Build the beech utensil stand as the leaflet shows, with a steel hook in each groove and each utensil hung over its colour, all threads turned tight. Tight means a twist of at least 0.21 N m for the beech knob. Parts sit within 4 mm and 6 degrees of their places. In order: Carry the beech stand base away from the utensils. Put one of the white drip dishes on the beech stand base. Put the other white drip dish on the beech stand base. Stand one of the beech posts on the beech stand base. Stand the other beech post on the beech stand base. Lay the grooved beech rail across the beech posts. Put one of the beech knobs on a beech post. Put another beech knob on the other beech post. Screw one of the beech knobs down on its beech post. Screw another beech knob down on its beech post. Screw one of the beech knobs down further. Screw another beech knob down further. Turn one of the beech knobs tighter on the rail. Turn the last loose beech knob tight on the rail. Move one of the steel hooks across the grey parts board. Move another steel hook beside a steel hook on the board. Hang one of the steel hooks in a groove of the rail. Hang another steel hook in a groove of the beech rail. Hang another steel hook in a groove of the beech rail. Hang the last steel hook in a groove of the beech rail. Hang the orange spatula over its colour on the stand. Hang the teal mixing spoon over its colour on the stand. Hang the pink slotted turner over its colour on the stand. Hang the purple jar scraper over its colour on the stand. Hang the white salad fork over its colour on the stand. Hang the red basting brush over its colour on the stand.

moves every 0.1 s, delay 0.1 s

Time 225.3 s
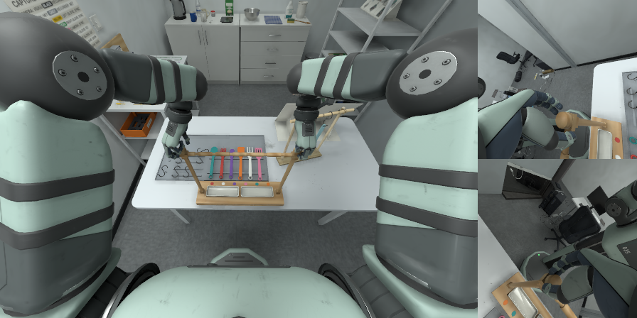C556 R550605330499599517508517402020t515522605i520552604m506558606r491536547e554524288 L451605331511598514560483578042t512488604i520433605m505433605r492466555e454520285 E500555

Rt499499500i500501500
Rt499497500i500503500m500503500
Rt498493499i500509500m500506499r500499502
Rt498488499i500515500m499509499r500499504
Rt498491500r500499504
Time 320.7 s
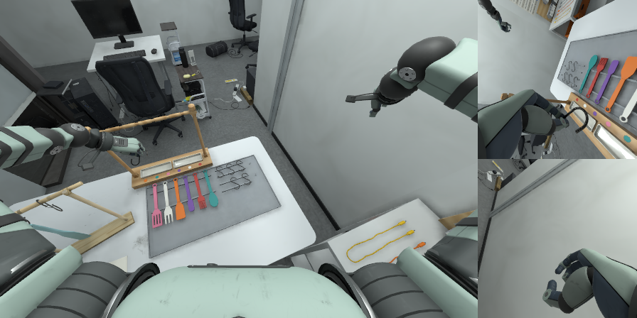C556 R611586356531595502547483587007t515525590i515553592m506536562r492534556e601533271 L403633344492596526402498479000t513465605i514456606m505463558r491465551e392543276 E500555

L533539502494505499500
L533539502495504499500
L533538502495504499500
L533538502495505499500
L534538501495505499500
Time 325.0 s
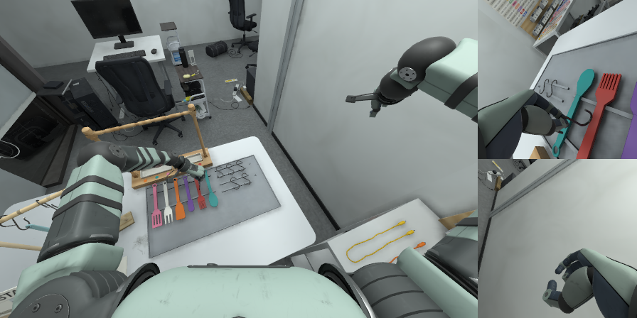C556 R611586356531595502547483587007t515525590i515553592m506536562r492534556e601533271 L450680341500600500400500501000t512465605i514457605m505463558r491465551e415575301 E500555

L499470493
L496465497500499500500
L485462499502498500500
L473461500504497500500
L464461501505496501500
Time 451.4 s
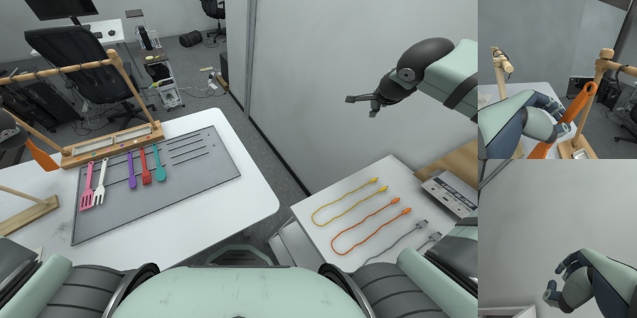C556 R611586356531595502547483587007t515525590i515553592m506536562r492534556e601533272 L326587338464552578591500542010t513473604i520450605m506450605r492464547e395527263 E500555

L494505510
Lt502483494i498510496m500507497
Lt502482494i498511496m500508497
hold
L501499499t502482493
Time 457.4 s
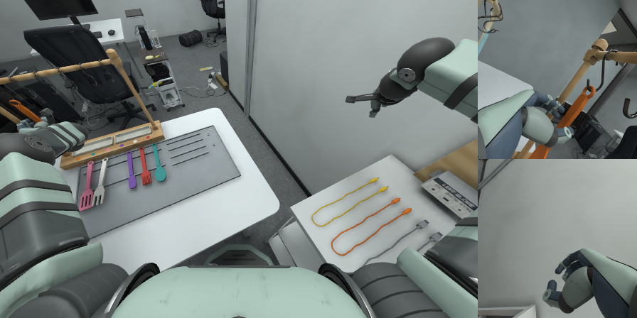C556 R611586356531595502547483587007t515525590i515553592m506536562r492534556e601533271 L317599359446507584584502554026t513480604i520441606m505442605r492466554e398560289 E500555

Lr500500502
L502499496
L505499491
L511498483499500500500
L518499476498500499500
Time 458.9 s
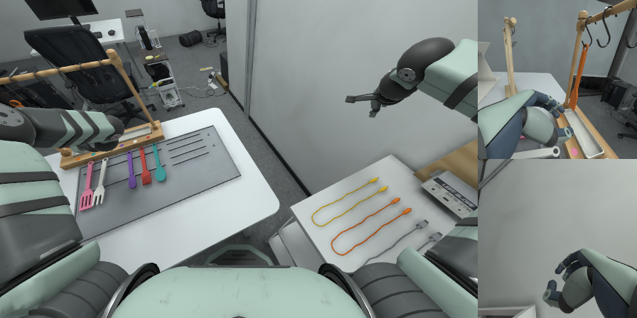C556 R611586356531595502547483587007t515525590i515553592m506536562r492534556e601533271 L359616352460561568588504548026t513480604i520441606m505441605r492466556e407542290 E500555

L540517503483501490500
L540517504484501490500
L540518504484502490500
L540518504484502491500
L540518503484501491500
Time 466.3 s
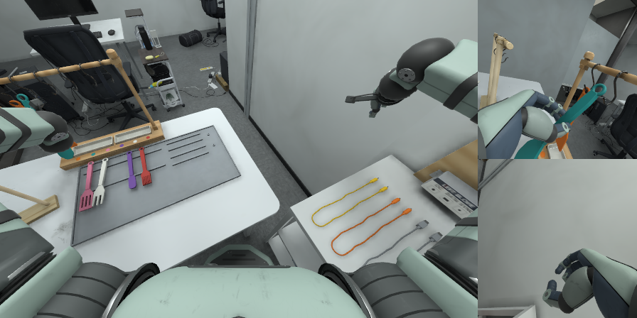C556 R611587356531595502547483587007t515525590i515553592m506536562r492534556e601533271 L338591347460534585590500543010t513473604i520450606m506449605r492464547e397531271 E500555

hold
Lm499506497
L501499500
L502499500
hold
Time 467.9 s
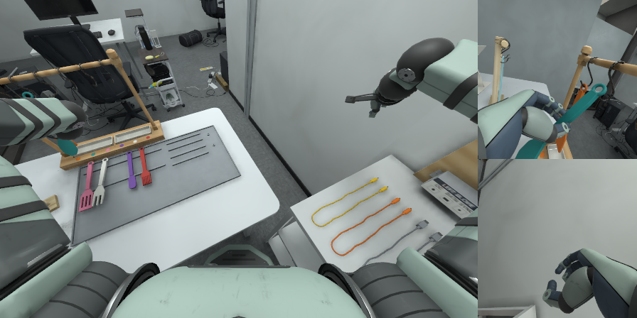C556 R611587356531595502547483587007t515525590i515553592m506536562r492534556e601533271 L336594353451539578585502553010t513473604i520450605m505449605r492464547e402537282 E500555

L498505505504500502500
L498505505507500503500t502482494i499511496m500507497
L497505505508500504500
L497506505508500504500
L498506505508500504500t502483494i499510496
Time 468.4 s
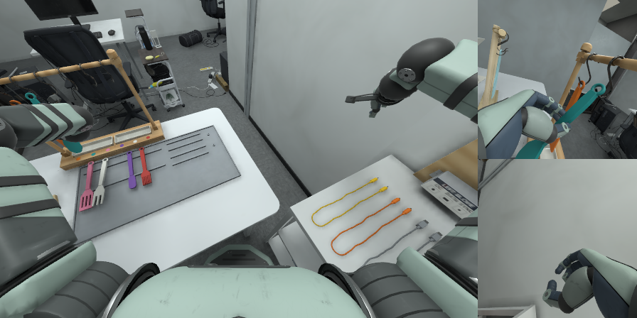C556 R611587356531595502547483587007t515525590i515553592m506536562r492534556e601533271 L334596357449529581585501553010t513473604i520450605m505450605r492464547e402544286 E500555

L498505505509500504500t502484495i499509497m500506498
L497505506509501504500t502485495m500505498
L497504506509501504500t502486495i498508497
L497504506509500505500t502487496
L497504506509500505500t502488497m500505498
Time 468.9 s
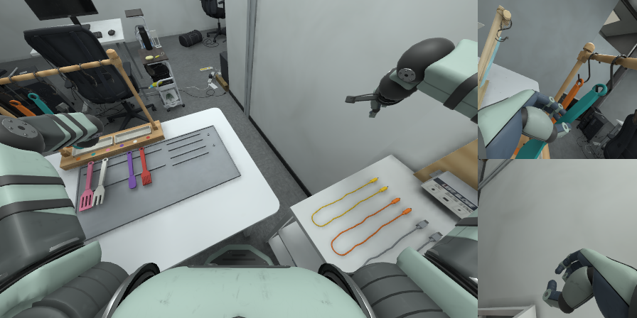C556 R611587356531595502547483587007t515525590i515553592m506536562r492534556e601533271 L333599361448512584585498553011t513473604i520450605m505449605r492464547e402553290 E500555

L498504507509500504500t502488496
L498503507509500504500t502487496
L497503507509500504500
L497503506508500504500
L498502504507500503500
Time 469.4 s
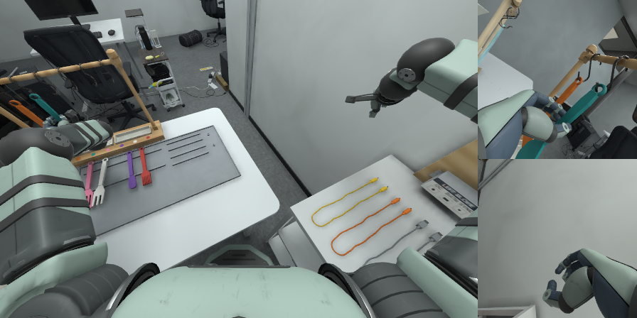C556 R611587356531595502547483587007t515525590i515553592m506536562r492534556e601533271 L331601365447494585585496553011t513473605i519450605m505449605r492464547e404564295 E500555

L500501502504500502500
hold
hold
L500498498
hold
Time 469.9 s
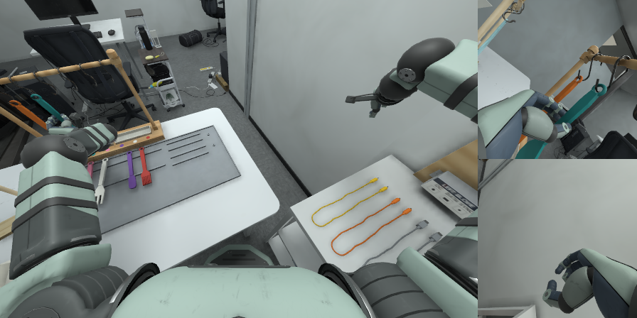C556 R611587356531595502547483587007t515525590i515553592m506536562r492534556e601533271 L330602366447489584585495553011t513473605i519450605m505449605r492464547e404567295 E500555

hold
L501501499
L502503499
L502503499
hold
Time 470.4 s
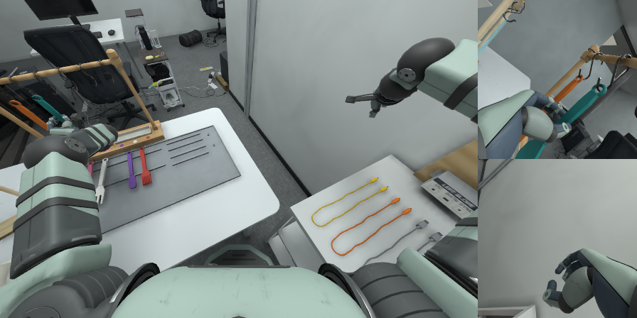C556 R611587356531595502547483587007t515525590i515553592m506536562r492534556e601533271 L331603366447489584585495553011t513473605i519450605m505449605r492464547e405568295 E500555

L501499499
hold
hold
hold
L501498498
hold
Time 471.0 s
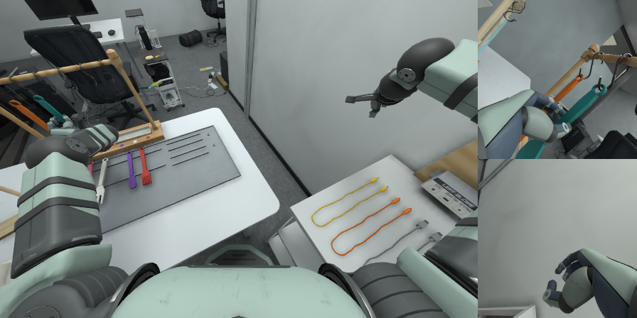C556 R611587356531595502547483587007t515525590i515553592m506536562r492534556e601533271 L331603366447489584585495553011t513473605i519450605m505449605r492464547e405568295 E500555

L500498498
hold
hold
hold
hold
hold
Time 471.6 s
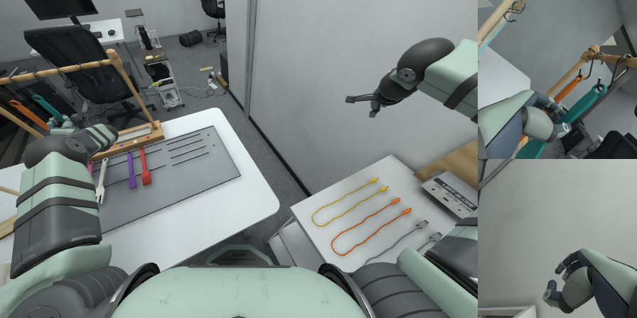C556 R611587356531595502547483587007t515525590i515553592m506536562r492534556e601533271 L331603366447489584585495553011t513473605i519450605m505449605r492464547e405568295 E500555

Lt501493498i500504499m500503499
Lt499500500i500501500m500501500
Lt500501500i500499500m500499500
hold
Lt501500500i500499500m500498500
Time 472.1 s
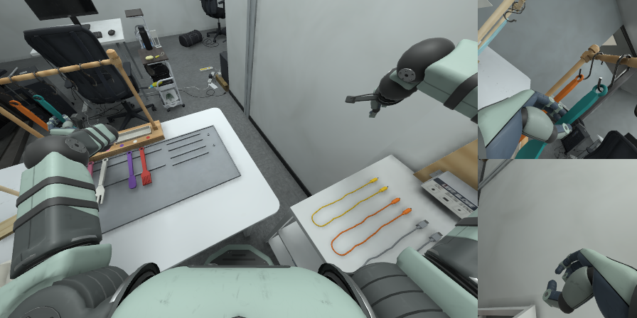C556 R611587356531595502547483587007t515525590i515553592m506536562r492534556e601533271 L331603366447489584585495553014t513475605i520449606m506449605r492464547e405568295 E500555

Lt500501500i500498500
Lt500505500i500494500m500495500
Lt500506500i500493500m500494500r500501504
Lt500504500r500502505
Lr500502506
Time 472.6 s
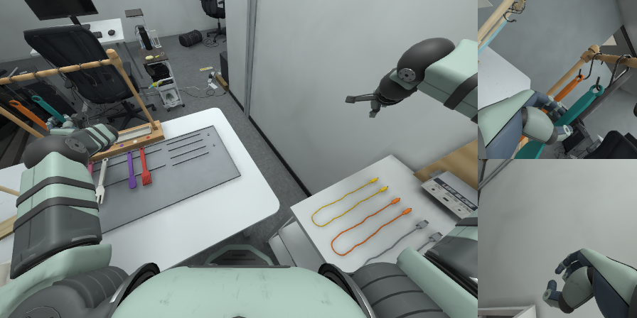C556 R611587356531595502547483587007t515525590i515553592m506536562r492534556e601533271 L331603366447489584585495553024t513480605i520443606m506443605r492465549e405568295 E500555

Lr500501504
Lr500500503
Lt500499500r500500502
hold
L502500495
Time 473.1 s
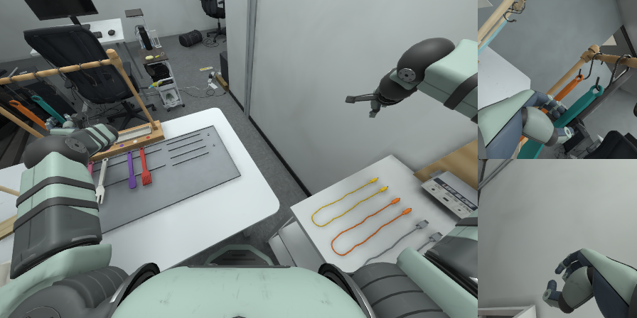C556 R611587356531595502547483587007t515525590i515553592m506536562r492534556e601533271 L331603366447489584585495553026t513480605i520442606m506441605r492466555e405568295 E500555

L506500490
L509502483
L514504475498500499500
L514507473493501496500
L509508478488501494500
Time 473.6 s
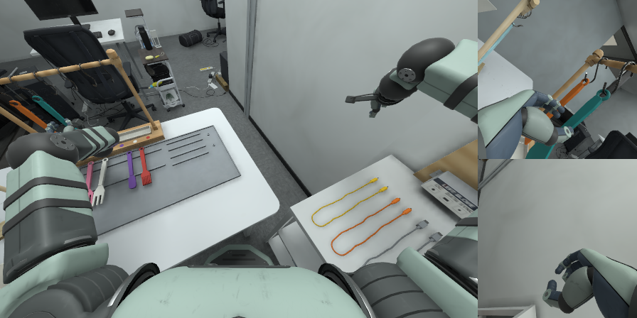C556 R611587356531595502547483587007t515525590i515553592m506536562r492534556e601533271 L336605358448492585585496552025t513480605i520442606m506441605r492466555e401560292 E500555

L504510484485501493500
L502511487483502492500
L501511488482502491500
L501510489482502491500
L501510489483502491500
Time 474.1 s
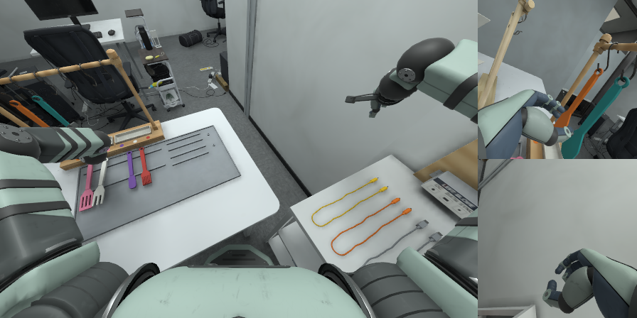C556 R611587356531595502547483587007t515525590i515553592m506536562r492534556e601533271 L337611351451524584586499550025t513480605i520442606m506441605r492466555e398549286 E500555

L501510489483502491500
L501511489483501491500
L501511489482501492500
L501510490483502492500
L501510490483502491500
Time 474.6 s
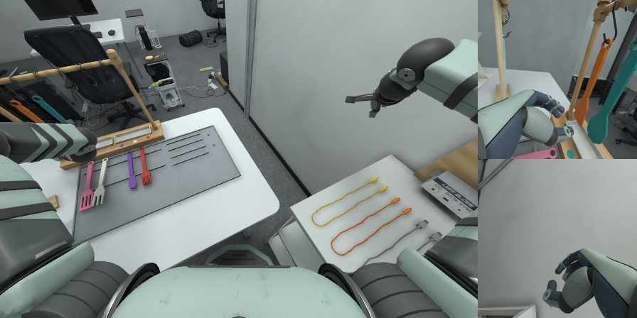C556 R611587356531595502547483587007t515525590i515553592m506536562r492534556e601533271 L338618345460556572588501548025t513480605i520442606m506441605r492466555e397543282 E500555

L501510490483502491500
L500510490483502492500
L501511491483502492500
L501511491483502492500
L501511490482502491500
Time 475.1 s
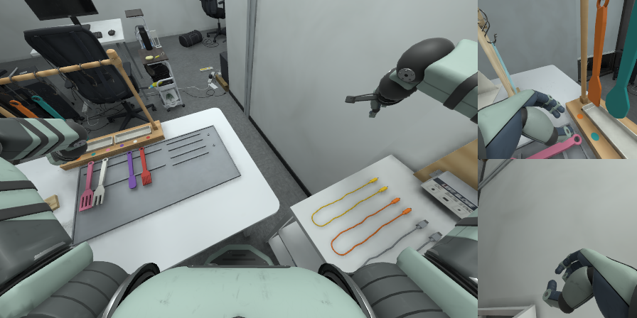C556 R611587356531595502547483587007t515525590i515553592m506536562r492534556e601533271 L339626340473581552590502544025t513480605i520442606m506441605r492466555e398543282 E500555

L501511490482502491500
L500511491483502492500
L500511491483501492500
L501512491483501492500
L501512491483502492500
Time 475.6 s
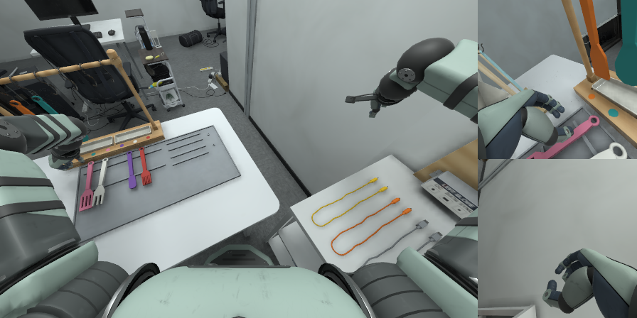C556 R611587356531595502547483587007t515525590i515553592m506536562r492534556e601533271 L339633334488597523591501540025t513480605i520442606m506441605r492466555e401549288 E500555

L501511492485502492500
L501509493487501493500
L500505495491501496500
L500502497
hold
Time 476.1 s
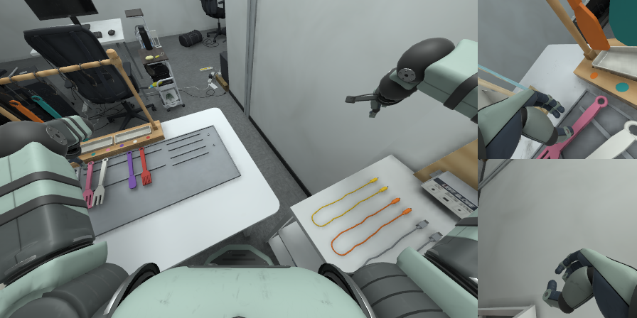C556 R611587356531595502547483587007t515525590i515553592m506536562r492534556e602533271 L340638330500600500593500538025t513480605i520442606m506441606r492466555e405557293 E500555

L501499498500500500500
hold
hold
L501504499
L502511499500500501500
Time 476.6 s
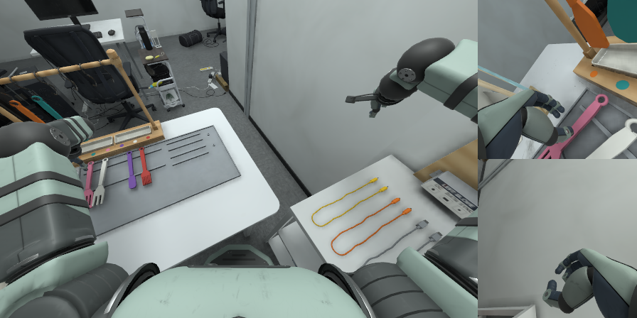C556 R611587356531595502547483587007t515525590i515553592m506536562r492534556e601533271 L340639330500600500593500538025t513480605i520442606m506441605r492466555e404558294 E500555

L503519499499500502500
L503524499
L502521499
L501514499500499501500
L501506499
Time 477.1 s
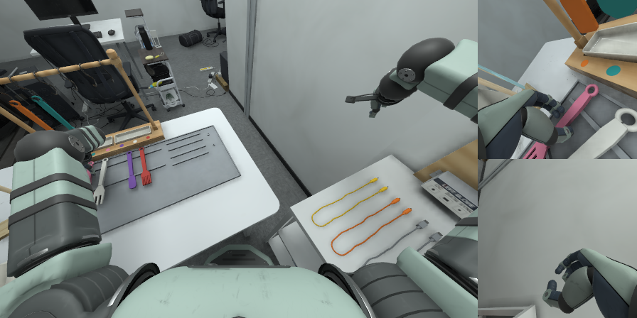C556 R611587356531595502547483587007t515525590i515553592m506536562r492534556e602533271 L341649330498600499592503538025t513480605i520442606m506441605r492466555e405566296 E500555

L501501499500500500500
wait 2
Lt500497500i500503500m500502500
Lt500494500i500506500m500506500
hold
Lt500495500i500505500m500506500
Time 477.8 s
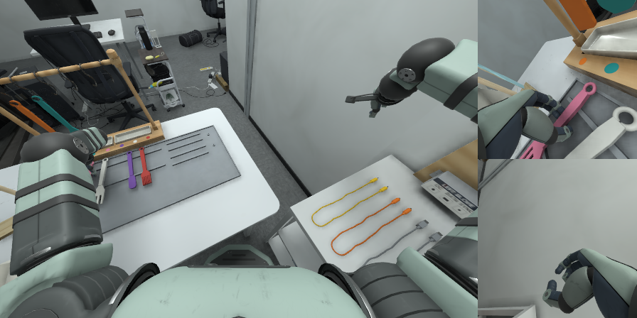C556 R611587356531595502547483587007t515525590i515553592m506536562r492534556e601533271 L341650330498600499592503538019t513476605i520445606m506445606r492466555e405566296 E500555

Lt500494498i500504499m500503499
Lt501484495i499508498m499507497r500500498
Lt502476490i498512495m499511494
Lt502479492i498511496m499510495r500500497
Lt502481493
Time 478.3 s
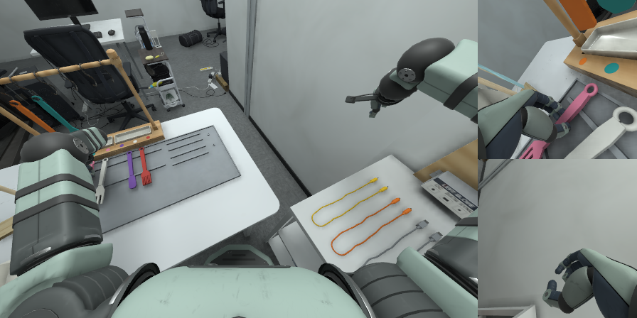C556 R611587356531595502547483587007t515525590i515553592m506536562r492534556e601533271 L341650330498600499592503538010t513472604i520449605m505448605r492466553e405566296 E500555

Lm500509496r500500498
Lt502482494i499510497m500508497r500500498
L501498498t502484494i499508497m500507497r500500498
L501492498t502486495r500500498
L500485499t502488496i499507498m499506498r500500498
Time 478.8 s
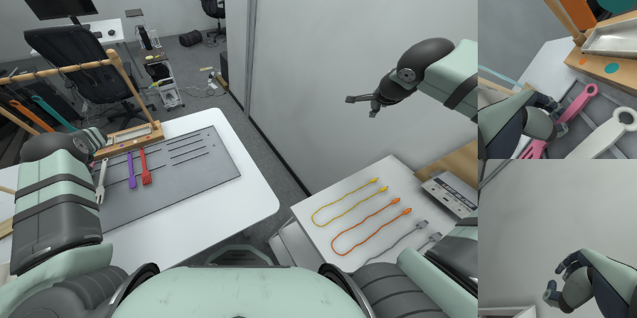C556 R611587356531595502547483587007t515525590i515553592m506536562r492534556e601533271 L341649330498600499592503538011t512472604i520449605m506448605r492466550e405565296 E500555

L501476499t501489497i499506498r500499498
L502469499501500501500
L504462501505500502500t501490497m500505498r500499499
L506459503510499504500r500499499
L508461504514499505500t501491497i499505499m500504498
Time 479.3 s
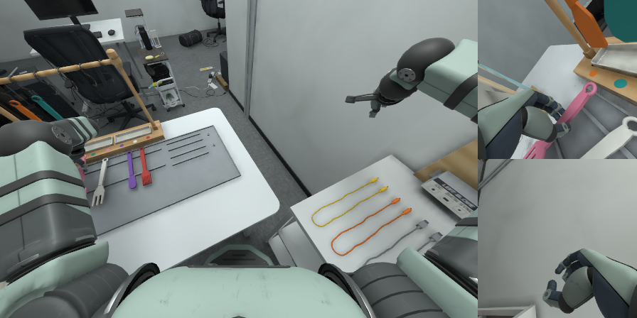C556 R611587356531595502547483587007t515525590i515553592m506536562r492534556e601533271 L342634331495600504592503538011t513473605i520449605m505448605r492465548e405550291 E500555

L510465506516500507500r500499499
L511467507517500507500t501492498
L511468508518499507500e501472481
L511468508519499507500t501491497
L510468508518499508500
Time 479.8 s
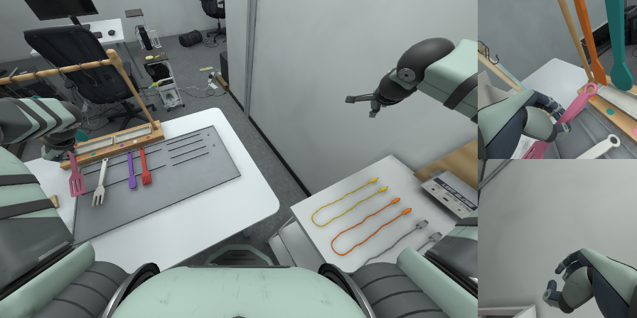C556 R611587356531595502547483587007t515525590i515553592m506536562r492534556e601533271 L347616336483593534592502540012t512473605i519449606m505448605r492464547e404532280 E500555

L510468507518499508500
L510468508518500508500
L511468509518500507500t502489497i499506498m500505498
L511469509518500507500t502487496i499507497
L510469509518499508500m500506498
